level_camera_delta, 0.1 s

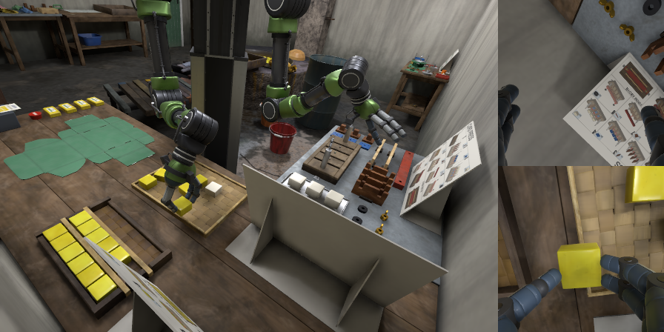R -138 528 521, 0 100 1, 60 -1 80, 41, tips 0 -30 145, 12 28 146, -12 28 147. L 480 336 681, 60 56 -57, 20 59 79, 126, tips 0 75 145, 12 -74 147, -12 -74 147. Base. Camera 622, 6 58 81, 99 -11 0

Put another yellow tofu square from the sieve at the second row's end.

R467500434499500500485t500506499i500495499m500494499 L500500500500500500500i500500500m500500500 B500500500
